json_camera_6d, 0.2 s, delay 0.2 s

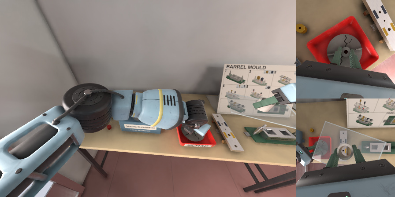R 431 22 367, -5 40 92, 99 -10 10, 41. L 227 153 497, 35 50 79, 66 47 -58, 25. Base. Head 2 39. Camera 467, 0 -78 -63
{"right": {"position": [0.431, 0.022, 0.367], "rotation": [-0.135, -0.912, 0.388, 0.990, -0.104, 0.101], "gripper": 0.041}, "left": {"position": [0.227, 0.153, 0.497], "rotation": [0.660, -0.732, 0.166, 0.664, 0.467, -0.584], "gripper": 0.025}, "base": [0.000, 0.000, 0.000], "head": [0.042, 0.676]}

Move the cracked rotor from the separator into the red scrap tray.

{"right": {"position": [0.431, 0.021, 0.366], "rotation": [-0.135, -0.912, 0.387, 0.989, -0.104, 0.101], "gripper": 0.032}, "left": {"position": [0.228, 0.162, 0.504], "rotation": [0.660, -0.733, 0.165, 0.664, 0.467, -0.584], "gripper": 0.000}, "base": [0.000, 0.000, 0.000], "head": [0.042, 0.676]}
